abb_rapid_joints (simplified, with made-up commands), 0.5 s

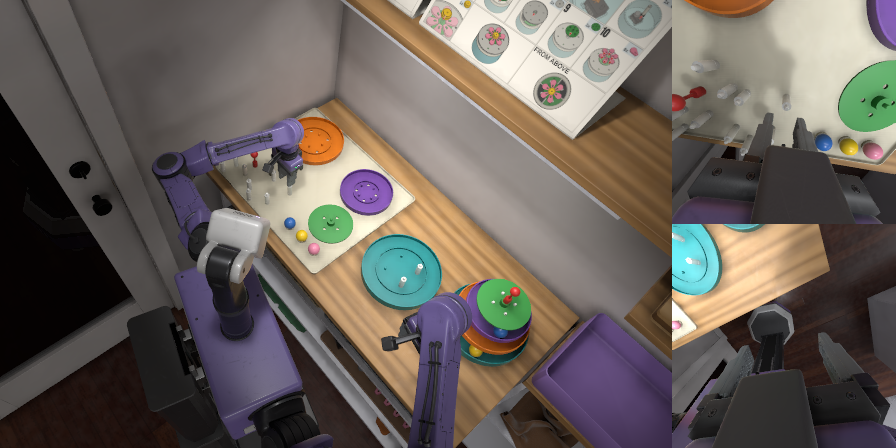R joints 152 52 67 109 2 -132 104, 371 -206 366, 0 0 -100, 0 -100 0, 94. L joints 128 105 59 112 -53 -124 69, 370 511 97, -1 0 -100, 29 -96 -1, 31. Torso joints 742. Base. Camera 5 -383 1367, 29 45 -84, 90 -43 8
T_ROB_R: MoveAbsJ [152.3,52.0,67.3,109.5,2.2,-132.2,104.1], v10, fine, tool0;
T_ROB_R: g_MoveTo 94.0;
T_ROB_L: MoveAbsJ [128.3,104.8,59.0,111.7,-53.0,-124.0,69.1], v10, fine, tool0;
T_ROB_L: g_MoveTo 30.6;
Set_torso [742.0];
Set_base [0.0,0.0,0.0];

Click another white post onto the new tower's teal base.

T_ROB_L: MoveAbsJ [128.7,103.7,55.3,110.2,-57.3,-118.0,63.8], v50, fine, tool0;
